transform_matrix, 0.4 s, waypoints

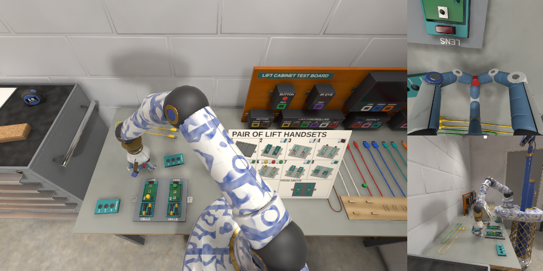R 396 411 17, 0 1 -100, 43 90 1, 12, tips 0 -13 132, 13 7 132, -12 6 132. Base. Camera 13 151 794, 58 0 -82, 0 -100 0
matrix: -0.903 0.429 -0.004 0.396 0.429 0.903 0.010 0.411 0.008 0.008 -1.000 0.017; gripper: 0.012; thumb: 0.000 -0.013 0.132; index: 0.013 0.007 0.132; middle: -0.012 0.006 0.132
base: 0.000 0.000 0.000

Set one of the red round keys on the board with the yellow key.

matrix: -0.902 0.431 -0.006 0.340 0.431 0.902 0.023 0.391 0.016 0.018 -1.000 0.054; gripper: 0.000; thumb: 0.000 -0.011 0.130; index: 0.008 0.004 0.128; middle: -0.008 0.004 0.130
base: -0.001 -0.001 0.001
